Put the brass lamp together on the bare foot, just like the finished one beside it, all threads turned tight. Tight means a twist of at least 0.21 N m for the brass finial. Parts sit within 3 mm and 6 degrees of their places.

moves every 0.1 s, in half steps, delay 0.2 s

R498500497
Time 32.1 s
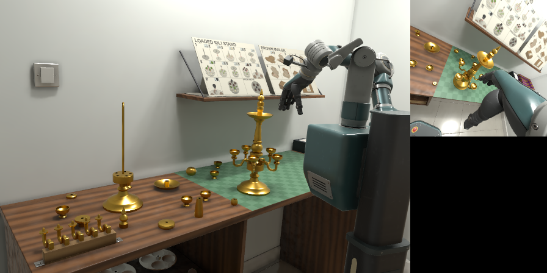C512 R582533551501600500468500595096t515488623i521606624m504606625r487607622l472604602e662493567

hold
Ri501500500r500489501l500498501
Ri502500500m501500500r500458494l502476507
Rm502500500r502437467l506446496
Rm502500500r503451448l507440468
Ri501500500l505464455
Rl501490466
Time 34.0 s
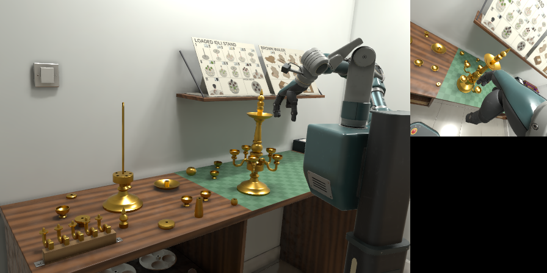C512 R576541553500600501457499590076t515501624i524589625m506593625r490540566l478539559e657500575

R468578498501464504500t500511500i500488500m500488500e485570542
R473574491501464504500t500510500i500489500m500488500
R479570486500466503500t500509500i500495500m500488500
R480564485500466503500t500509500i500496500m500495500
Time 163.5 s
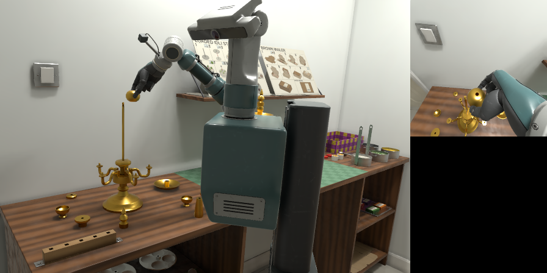C512 R439527553456587478459502591029t514517624i514576625m506545562r490542556l478541551e535534560

hold
hold
R489496489
R474496480501500502500
R467496478
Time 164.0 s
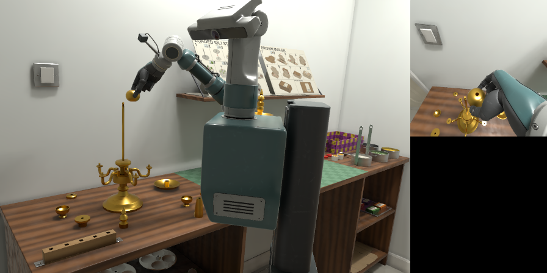C512 R439527553456587478459502591029t514517624i514576625m506545562r490542556l478541551e535534560

R471496479e489482499
R485494487500500503500e496486498
R495494491
R502498496
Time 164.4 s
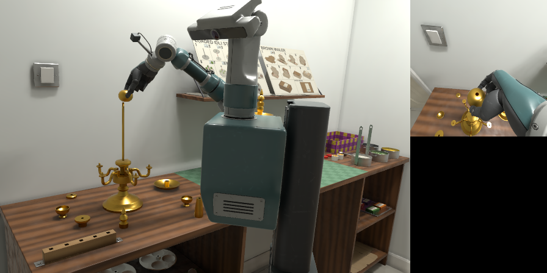C512 R432527550455587478459502591029t514517624i514576625m506545562r490542556l478541551e531530559

R502502499
R502504499
R502504499
R503504498
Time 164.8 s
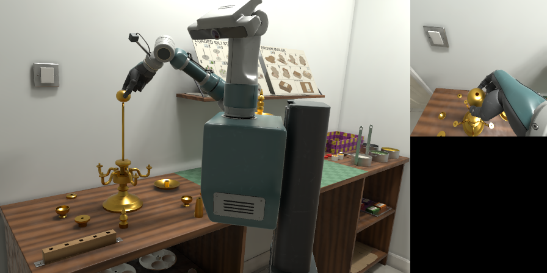C512 R431527549454586478459501591029t514517624i514576625m506545562r490542556l478541551e531529559

R503502498
R502500496
hold
hold
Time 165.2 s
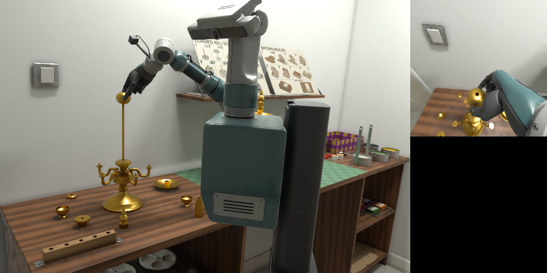C512 R431529549454586478459501591029t514517624i514576625m506545562r490542556l478541551e532530559

hold
R503502498500494500500
R503506498500488500500
R503508500500482500500
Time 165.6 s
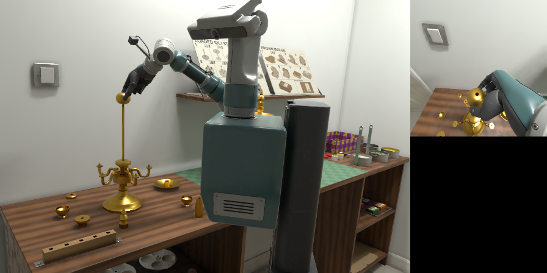C512 R431529549454586478459501591029t514517624i514576625m506545562r490542556l478541551e531530559

R501504502500478500500
R500500500500476500500
R500498497501476502500
R502498496501476502500
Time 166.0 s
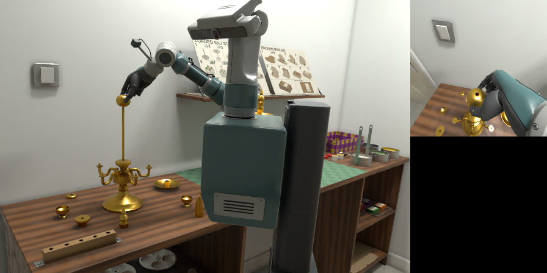C512 R431531549458586472446502584029t514517624i514576625m506545562r490542556l478541551e533533560

R505496496501476502500
R506496498500474500500
R504496502500476500500
R503498500500484500500
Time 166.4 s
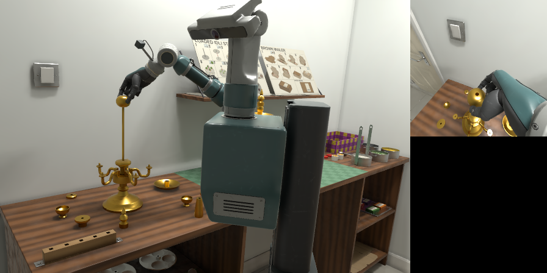C512 R431532549463586465432501573029t514517624i514576625m506545562r490542556l478541551e535535560

R500502497
R502520496
R502544496
R502568499
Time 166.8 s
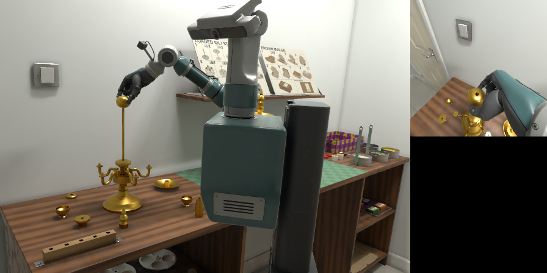C512 R431533549467586462425501566029t514517624i514576625m506545562r490542556l478541551e535536560

R502586499
R503594498
R503596498
R502594499e528532491
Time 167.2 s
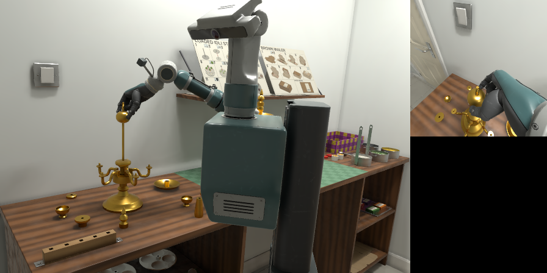C512 R431549549467586462425501566029t514517624i514576625m506545562r490542556l478541551e540541560

R502594499e523528494
R502592499e523522494
R503590498e521518494
R503562498
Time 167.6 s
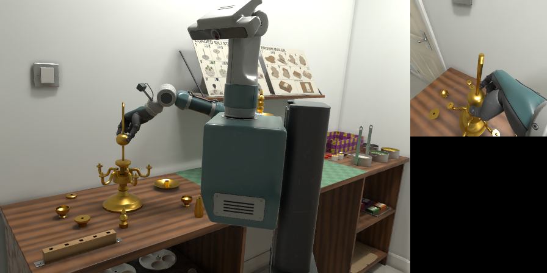C512 R431570549467586461425501566029t514517624i514576625m506545562r490542556l478541551e546548558

R502532499
R502508499
hold
hold
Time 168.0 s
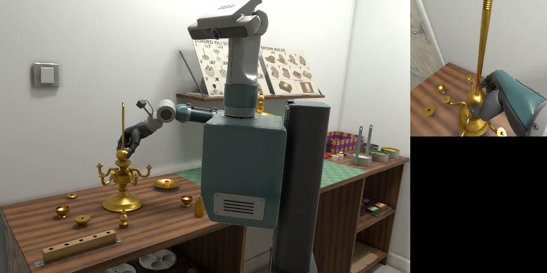C512 R431582549467586461425501566029t514517624i514576625m506545562r490543556l478541551e548550558

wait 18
Rt503527493i505473493
Rt501513498i502488498
R506494501t500499500i499500500
R511488507i498501500
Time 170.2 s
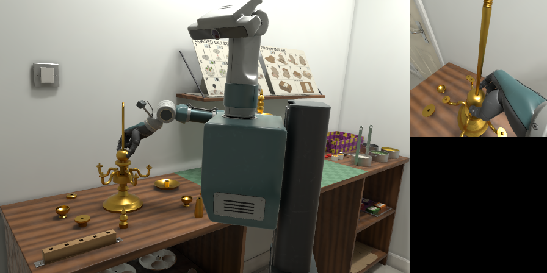C512 R431582549467586462425501566029t514517624i514576625m506545562r490542556l478541551e548550558

R527478525t500499500i499502500
R542470538500502500500i500501500
R551462536500510500500t501496500i501505500m500499504r500500503l500500502
R552456518500518500500i501504500m500498507r500499504l500499503
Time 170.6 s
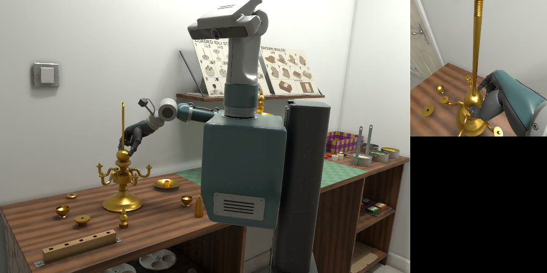C512 R433580552467586462425501566031t514515624i513577625m506545562r490543556l478541551e550551557

R552450479502526499500t501498500m500499508r501497504l501498506
R548450442502532499500i501500500m500500506r500499505
R523462413502538499500m500500505r500499505l500500503
R495480400500538500500t500501500r500500504l500500502
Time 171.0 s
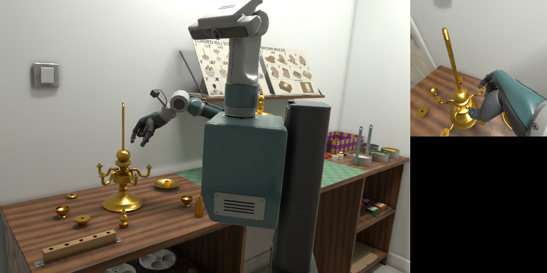C512 R444571556462586466434501575036t515512624i514582625m506543569r490541560l478540555e558556554

R467498399500538500500
R449508405499538498500
R437516417500538497500r500500501l501500501
R432520429500538497500e348406504
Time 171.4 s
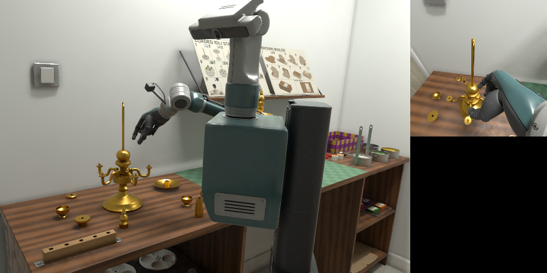C512 R444566538454586478457500590035t515512624i515581625m506543574r490540565l478539558e550549557

R428522444500538500500e350416483
R427522458500538500500
R428528470500538500500
R427530481500538500500
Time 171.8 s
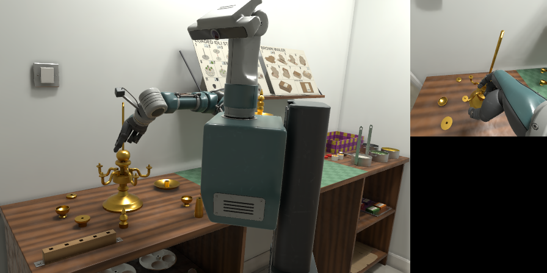C512 R429569524451587492483499599035t515512624i515581625m506543574r490540566l479539559e518529559

R427536494500538500500
R428540506500538500500e406500452
R429546520500538500500e419510455
R429552533500538500500e428520457
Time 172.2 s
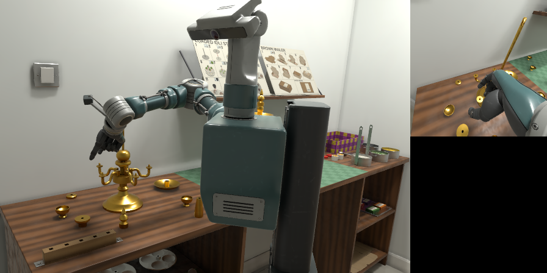C512 R414576521451587506511499599035t515512624i515581625m506543574r490540566l479539559e491523549

R435562546500534500500e442532464
R441568554501530502500e448538467
R450572559503528500500
R457574562500524500500
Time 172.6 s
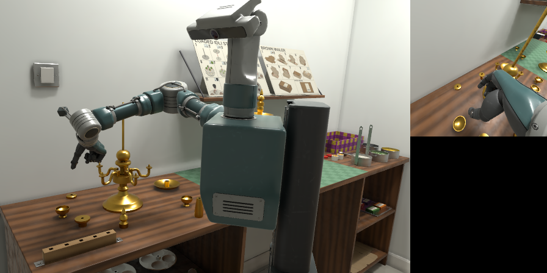C512 R398588528455587520538499593035t515512624i515581625m506543574r490540566l479539559e476527540

R465578563500518500500
R471580563501514502500
R477580561501510502500e474550477
R482576555500506500500
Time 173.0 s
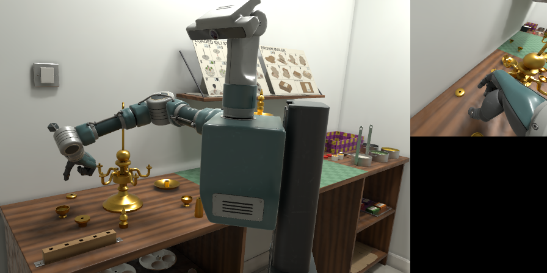C512 R389604542459587528554498584035t515512624i515581625m506543574r490540566l479539559e467537535

R490556539500504500500
R496536524
R499516511
R501508504
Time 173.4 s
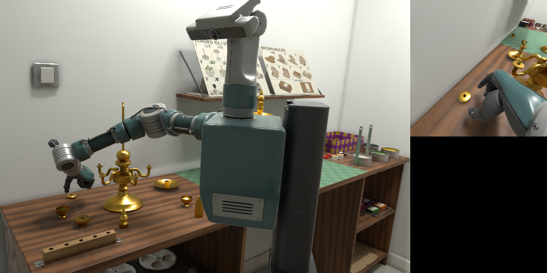C512 R385619553461587531559498581035t515512624i515581625m506543574r490540566l479539559e463547530

hold
hold
hold
R485504510
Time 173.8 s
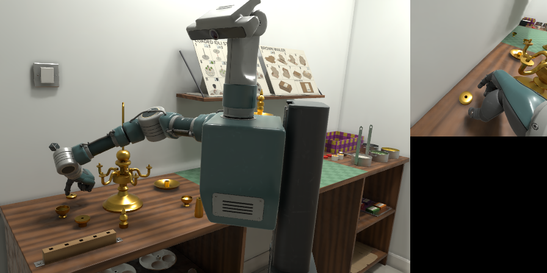C512 R384622555461587531559498581035t515512624i515581625m506543574r490540566l479539559e463549530

R470514523501502502500t500503500i500497500
R470526523
R481532515t500509499i500492499m500500499r500500498l500500499
R492528506t500501500i500499500m500501500r499500500l500499500
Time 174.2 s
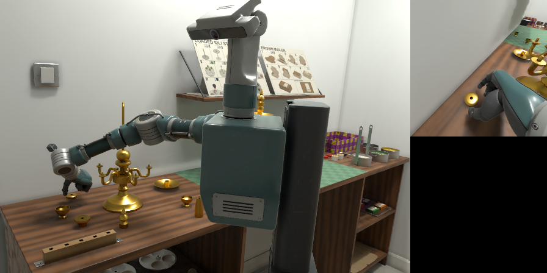C512 R380624559461587531559498580033t515514624i515580625m506543574r490540566l479539559e461551527

R500518500t500507499i500493499m500500499r500500499
R503508498t500498500i500502500m500500501r500500501l500500501
Rt499503500i500496500
hold
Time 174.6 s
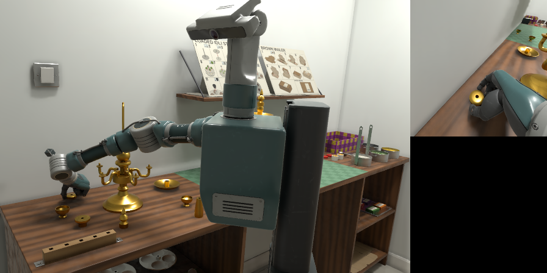C512 R378629560460586531559498580025t516519624i515574625m506544573r490540565l479539559e458557522

hold
Rt499504500i500496500
hold
Rt499504500i500496500
Rt499500500i500495500
hold
Ri500494500
Ri500494500
Rt499501500i500493500
Rt499504500i500495499
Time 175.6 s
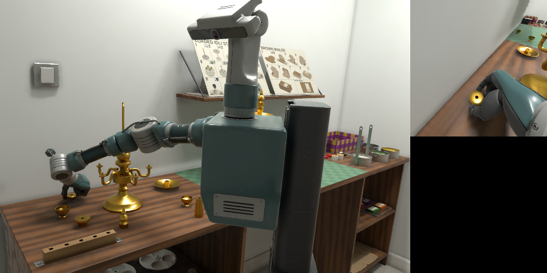C512 R378629561461586532560498580024t516518624i515570626m506543574r490540566l479539560e458557522

Rt500512498i501489497m500500498r500500498l500500498
Rt500519497i502482495m500500497r500500497l501500497
R502500496t501520496i503480494m500500497r500500497
R503486498t501520496m500500497r500500497l501501497
R503470498i503480494m500500497r500500497
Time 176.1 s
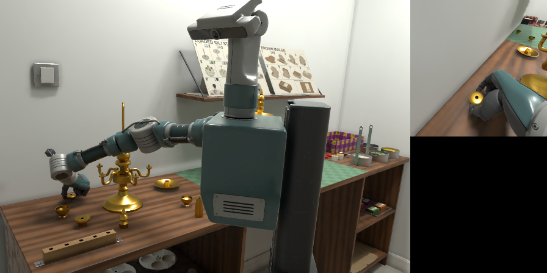C512 R378629560460586532559498580022t516520624i515569626m507544572r490540564l479539557e458557522

R503452498t500517496i502483495m500500497r500500497l500500498e503468510
R503452498t500511498i501488497m500500497r500500497l500500498
R503462498t501513498i501486497m500500497l500500498
R503478498t502516497i502485496m500500497r500501497l500501498
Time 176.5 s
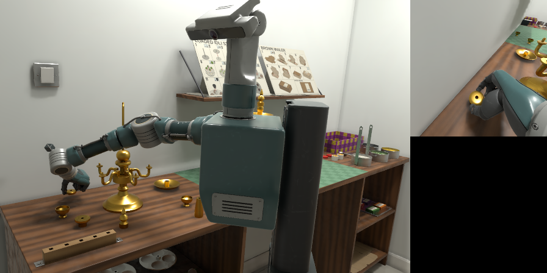C512 R378623560461586531559498580021t515520624i515568626m507544568r490540560l479540555e459553524

R502486499t501518496i502483495m500500497l500501498
Rt502520496i503481495
Rt502521495i503480494m500501498r500501499l500501499
hold
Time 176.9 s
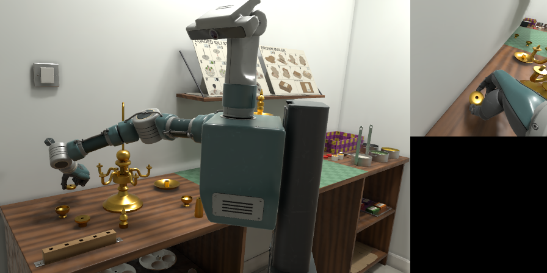C512 R378619560461587531559498580022t515520624i515568626m507544564r490541557l478541552e459550525

Rm500501499r499502499
hold
R501484494500498500500
R496460488500494500500
R493430485498488501500
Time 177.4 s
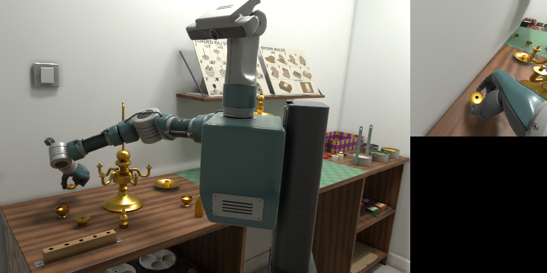C512 R378619560461586531560498580022t516520624i515568626m507545563r490542556l478542551e459550525

R496404482498480501500
R503388485501476502500e534432537
R515384486501476502500e541432539
R525386490500476500500e551436542
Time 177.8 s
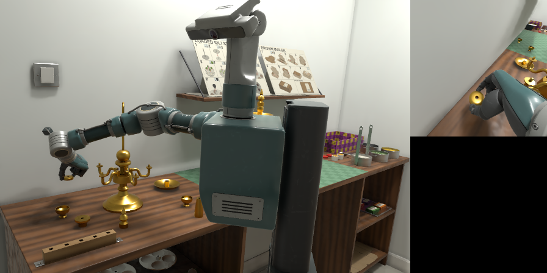C512 R376606558458587527552499585022t516520624i515568626m507545563r490543556l478542551e463542530

R532386495500478500500e555444541
R539388498500480500500e558450538
R544392498500482500500e561458536
R550394499500482500500e564462533
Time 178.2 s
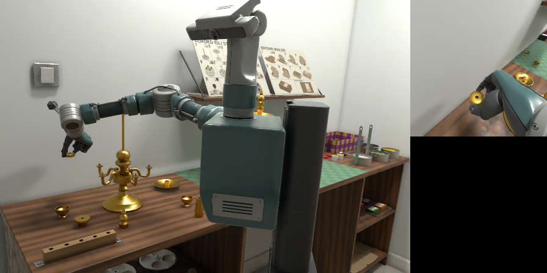C512 R380582556454586520537499593022t516520624i515568626m507545563r490543556l478542551e474528539

R556396500500482500500e569468533
R560398499500482500500e570474531
R566404499500484500500e571482528
R571408500500484500500e571486526
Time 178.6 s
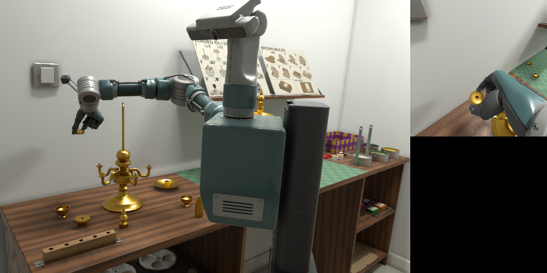C512 R390560556451586513524499597022t516520624i515568626m507545563r490543556l478542551e488519546

R576410499500484500500
R580414498500484500500
R587424498500484500500
R593434496500482500500
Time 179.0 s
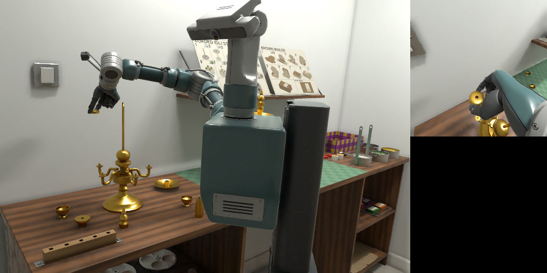C512 R405541556450586507513499599022t516520624i515568626m507545563r490543556l478542551e504516552

R601446492500482500500
R603466488502482499500e579538519
R602492484502480499500e580554518
R578514480500482500500e563552512
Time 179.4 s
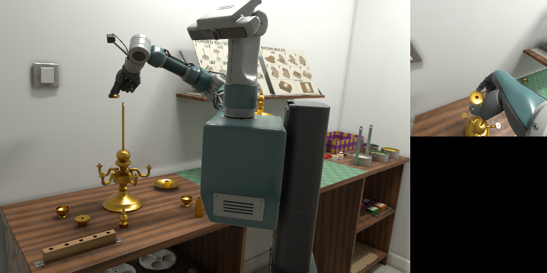C512 R424527555450586500500499600022t516520624i515568626m507545563r490543556l478542551e519520557

R537522479500486500500
R504520482499490498500
R491510489
hold
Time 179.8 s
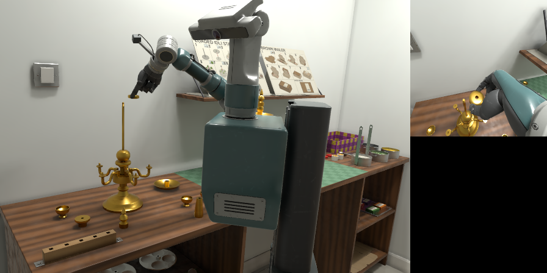C512 R440528552449586495487499599022t516520624i515568626m507545563r490543556l478542551e532529559

hold
hold
hold
hold
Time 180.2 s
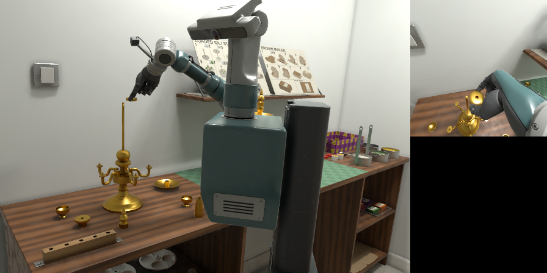C512 R438529551450587493485499599022t516520624i515568626m507545563r490543556l478542551e531529559

R485500494
R473502491502500499500
R469502489
R474502490
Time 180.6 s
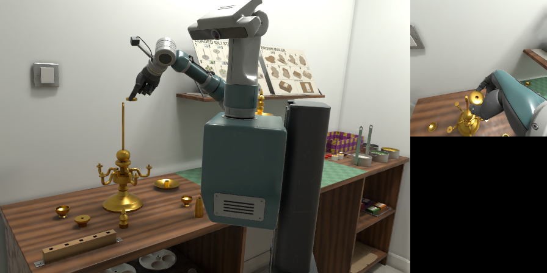C512 R437529551450586493485500599022t516520624i515568626m507545563r490543556l478542551e531528559

R485500494
R495500497
R499502498
R500504500
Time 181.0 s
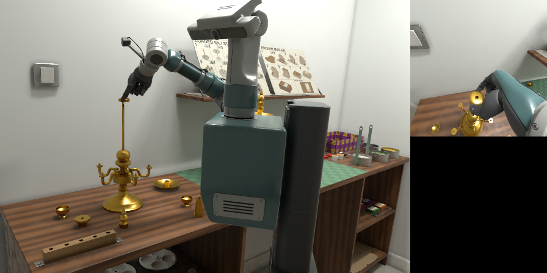C512 R431530549451587494485499599022t516520624i515568626m507545563r490543556l478542551e527525558

R500506500
R502506499
R503508498
R503506498
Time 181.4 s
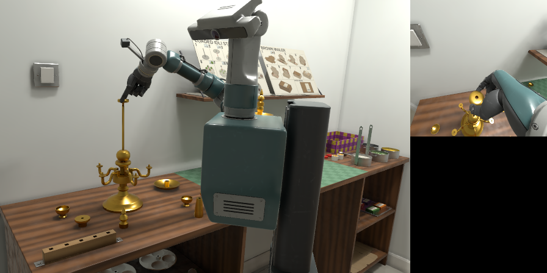C512 R431531550451587494485499599022t516520624i515568626m507545563r490543556l478542551e527526559

hold
hold
hold
hold
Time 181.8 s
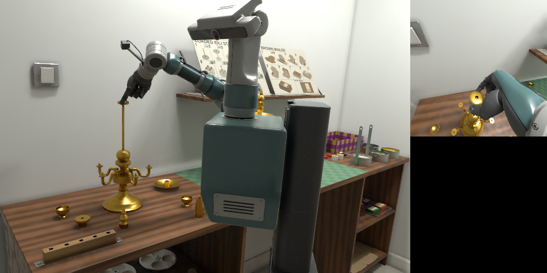C512 R431533550451587494485499599022t516520624i515568626m507545563r490543556l478542551e527526559

R500504497500494500500
R502508499501488502500
R503510500501482502500
R501508502502478499500
R499504498502476499500
